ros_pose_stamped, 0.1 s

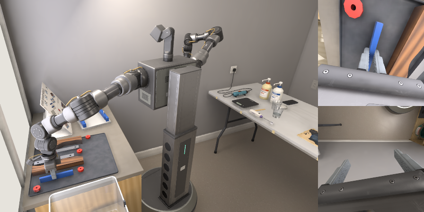R 364 -505 299, 0 0 -100, 0 100 0, 110. L 21 775 28, 0 0 -100, 97 -25 0, 11. Base. Camera -939 873 869, 69 -57 -45, -62 -78 4
right_pose: {position: {x: 0.3644, y: -0.5046, z: 0.2994}, orientation: {x: 0.000, y: 1.000, z: 0.000, w: 0.000}}
right_gripper: {position: 0.1100}
left_pose: {position: {x: 0.0212, y: 0.7748, z: 0.0283}, orientation: {x: -0.792, y: -0.611, z: 0.000, w: 0.003}}
left_gripper: {position: 0.0109}
base: {forward: 0.0000, left: 0.0000, turn_left: 0.000}

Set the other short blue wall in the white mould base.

left_pose: {position: {x: 0.0212, y: 0.7749, z: 0.0402}, orientation: {x: -0.792, y: -0.611, z: 0.000, w: 0.003}}
left_gripper: {position: 0.0000}
base: {forward: 0.0001, left: 0.0000, turn_left: 0.000}
